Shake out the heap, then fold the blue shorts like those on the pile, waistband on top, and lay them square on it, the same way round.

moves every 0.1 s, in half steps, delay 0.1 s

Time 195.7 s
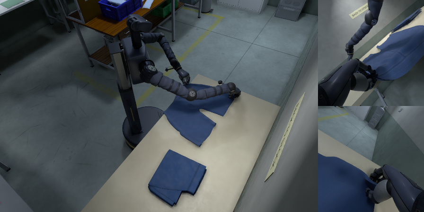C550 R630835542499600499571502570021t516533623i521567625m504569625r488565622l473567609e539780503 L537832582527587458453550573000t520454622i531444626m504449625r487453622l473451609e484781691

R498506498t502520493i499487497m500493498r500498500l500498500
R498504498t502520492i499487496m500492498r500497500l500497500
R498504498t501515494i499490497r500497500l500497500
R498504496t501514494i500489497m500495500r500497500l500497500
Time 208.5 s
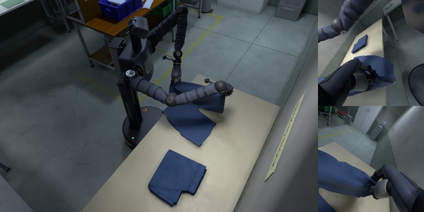C550 R593773495505600507562491578000t516546621i518560626m504557625r488552622l472555609e505755471 L512797553499600492517509598000t520454622i531444626m504450624r487453622l473451609e531695636

hold
hold
hold
hold
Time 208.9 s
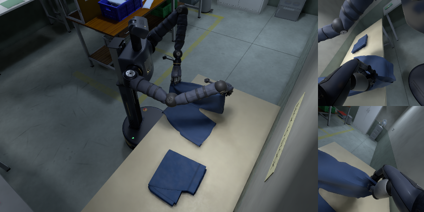C550 R593773495505600507562491578000t516546621i518560626m504557625r488552622l472555609e505755471 L512797553499600492517508598000t520454622i531444626m504450624r487453622l473451609e531695636

hold
hold
hold
hold
R491500489 L493502493502508500500
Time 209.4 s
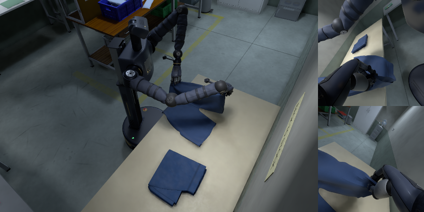C550 R593773495505600507562491578000t516546621i518560626m504557625r488552622l472555609e505755471 L512797553499600492517508598000t520454622i531444626m504450624r487453622l473451609e531695636

R484502477498498500500 L487502485502514500500
R477504464 L482502476502516498500
R471506459500498502500 L478504472502516498500
R468506455498498502500 L474504470502516500500
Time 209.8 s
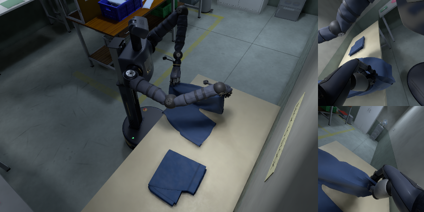C550 R590774490505600506561492579000t516546621i518560626m504557625r488552622l472555609e502757468 L510797551499600493525507597000t520454622i531444626m504450624r487453622l473451609e531693630

R466506451498498502500 L474504470502516500500
R464506449498496502500 L473504468502518500500
R464508449 L473506468502518500500
R466510451 L475506468502516500500
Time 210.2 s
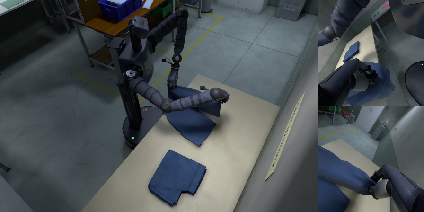C550 R582775479504600505560494580000t516546621i518560626m504557625r488552622l472555609e497759461 L504799544498600495537505593000t520454622i531444626m504450624r487453622l473451609e530692618

R468510453498498500500 L476508470502516498500
R470514455498496502500 L476512474502516498500
R469524457 L478516474502516500500
R471530457498498502500 L478520474502516500500
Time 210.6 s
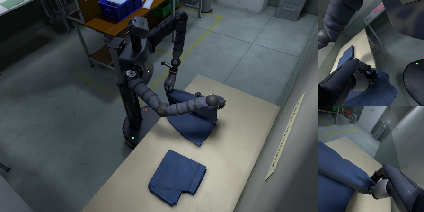C550 R575778469503600504558495581000t516546621i518560626m504557625r488552622l472555609e491761456 L499801537499600497549503587000t520453622i531444626m504450624r487453622l473451609e528693607

R472536455 L480522474500516498500
R471538457498498502500 L478524476500516498500
R471540459496498502500e471510482 L478526476502516500500e505526460
R471540459 L480526476502516500500e507530462
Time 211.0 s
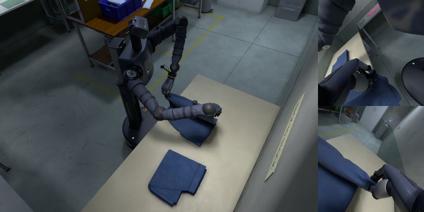C550 R568786459502600503557497582000t516546621i518560626m504557625r488552622l472555609e485765451 L494806531499600499559502580000t520453622i531444626m504450624r487453622l473451609e528696597

R473542462498498502500 L482526476500516500500e503528464
R477542464498498502500 L484528479500516498500e501528466
R479540466498498502500 L484528481500516498500e501528468
R482542474498498502500 L485526485500514500500e504530472
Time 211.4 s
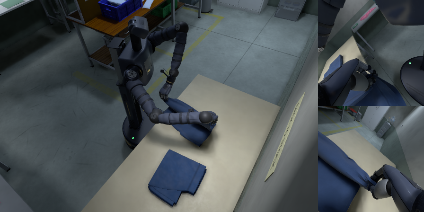C550 R562796450501600501556499583000t516546621i518560626m504557625r488552622l472555609e479768448 L490812526500600500569500572000t520453622i531444626m504450624r487453622l473451609e528703588

R484544479498498502500 L489526489500512500500e508532479
R486548481498498502500 L491530489500510500500e510534481
R488550481498498502500 L491532489500510500500e510536481
R488550481498498502500 L491532491500512500500e509536483
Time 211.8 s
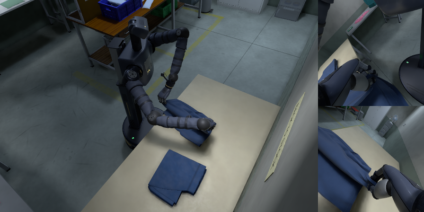C550 R559806445499600499555501584000t516546621i518560626m504557624r488552622l472555609e476771447 L488818523500600500576500565000t520453622i531444626m504451624r487453622l473451609e530710583

R488550481498498502500 L491530491500512500500e509540485
R489550483 L491530491500510500500e507538485
R489548487496498500500 L491530491500510500500e505536484
R491542487496498500500 L493528493500512500500e505532488
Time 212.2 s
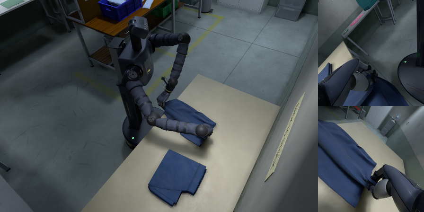C550 R556817441498600498554502584000t516546621i518560626m504557624r488552622l472555609e475774448 L486825520500600500581500559000t520453622i531444626m504451624r487453622l473451609e531718579

R491538487498498502500 L495524494500512500500e503532488
R493532489498496502500 L495520494500512500500e503528490
R495526492 L494516496500510500500e502520494
R496514496 L498508498500506500500e502512498
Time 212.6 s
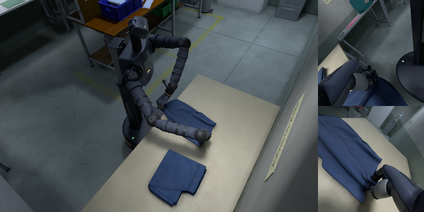C550 R554826438497600496552505586000t516546621i518560626m504557624r488552622l472555609e475776449 L484831519500600500586500551000t520453622i531444626m504451624r487453622l473451609e532725576

hold
hold
hold
hold
hold
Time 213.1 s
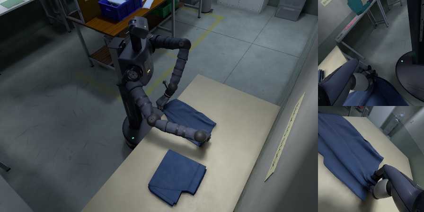C550 R553828438497600496551505586000t516546621i518560626m504557624r488552622l472555609e474777449 L484832518500600500587500549000t520453622i531444626m504451624r487453622l473451609e532727576

R502500498
hold
hold
hold
R498500500506500497500
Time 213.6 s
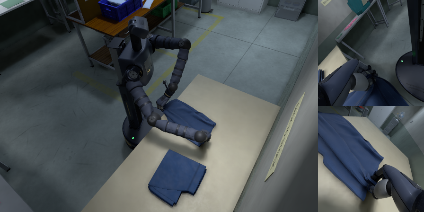C550 R554828437497600496551505586000t516546621i518560626m504557624r488552622l472555609e475777449 L484832518500600500587500549000t520453622i531444626m504451624r487453622l473451609e532727576

R496500500513500491500
R494500500517500489500
R494500500517500491500
R494500501517500491500
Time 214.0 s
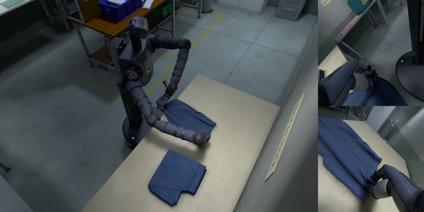C550 R553828437502600502551497586000t516546621i518560626m504557624r488552622l472555609e474778449 L484832518500600500587500549000t520453622i531444626m504451624r487453622l473451609e532727576

R494500501515500491500
R494500498508500495500t501514494i502484495m501495498r500502500l500501500
R496500496t500498501i502494498m500501500r500507500l500506500
R496498496t498485503i502502499m500507500r500507499l500510500
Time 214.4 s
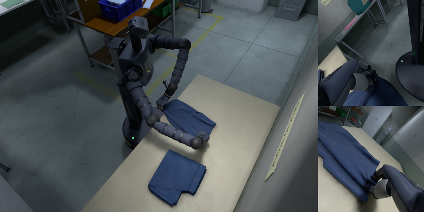C550 R552828438508599514551484585000t516546621i518561626m504557624r488552622l472555609e473779449 L484832518500600500587500549000t520453622i531444626m504451624r487453622l473451609e532727576

R495498494500500500500t498486503i501501499m500504500r500507500l500506500
R493500491t498480502i501511500m500510500r500511500l500508500
R493500489t499492501i500505501m500504501r500506501l500504500
R491500489t500489500i500511500m500510500r500510500l500510500
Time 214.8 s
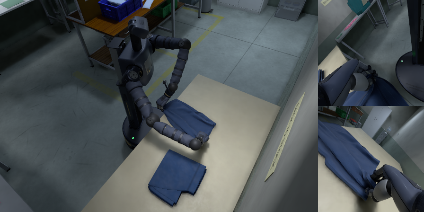C550 R551828436509599514551483585017t515531624i521563625m504563625r488563621l472564609e473779449 L484832518500600500587500549000t520453622i531444626m504451624r487453622l473451609e532727576

R491500489t500498500i500503500m500503500r500504500l500505500
R491500491t500490500i500510500m500510500r500511500l500512500
R493498489t500497500i500503500m500503500r500504500l500504500
R491498487t500493500i500507500m500507500r500507500l500507500
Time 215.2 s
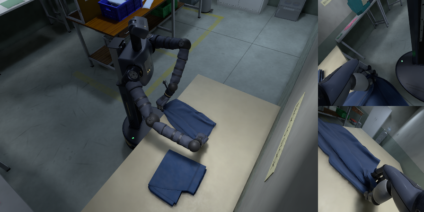C550 R549828434509599514551483585035t515522624i521572625m504572625r488572622l472574610e472778448 L484832518500600500587500549000t520453622i531444626m504451624r487453622l473451609e532727576

R491496485496502502500t500498500i500502500m500503500r500502500l500502500
R490494481494504503500t500496500i500504500m500504500r500504500l500504500
R488494481496504504500
R488492479496504504500m500502500
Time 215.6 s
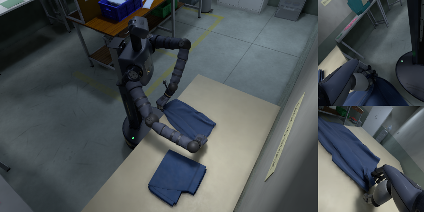C550 R547827430507599512552486584047t515516624i521578625m504578625r487578622l473580610e471777447 L484832518500600500587500549000t520453622i531444626m504451624r487453622l473451609e532727576

R490492481494504503500t500498500i500501500r500502500l500501500
R491490485494504503500i500501500m500501500r500501500
R493488489i500501500m500501500r500501500l500501500
R492478495498506502500
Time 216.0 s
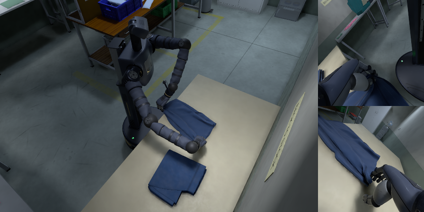C550 R545826426505600508555491583051t514514624i521580625m504580625r487581622l473582610e469776446 L484832518500600500587500549000t520453622i531444626m504451624r487453622l473451609e532727576

R494466501498510502500t501499500i500501500m500501500r500501500l500501500
R494456505498510502500
R491450507498510500500i500501500m500501500r500501500e463488481
R489446509500512500500t500499500
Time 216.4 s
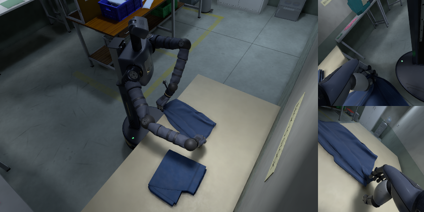C550 R543819425504600506560493580053t515513624i521581625m504581625r487581622l473583610e464775443 L484832518500600500587500549000t520453622i531444626m504451624r487453622l473451609e532727576

R489446509500512502500i500501500m500501500r500501500l500501500
R489448507500510502500
R491450507500510502500t500499500r500501500
R493458507498510502500
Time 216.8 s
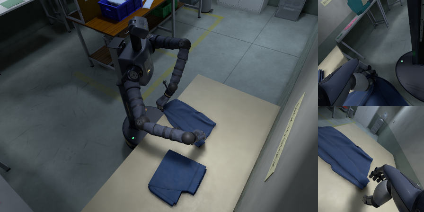C550 R541807427504600504567494574054t515512624i521582625m504582625r487582622l473584610e457772440 L484832518500600500587500549000t520453622i531444626m504451624r487453622l473451609e532727576

R494468505498510500500
R496482504
hold
hold
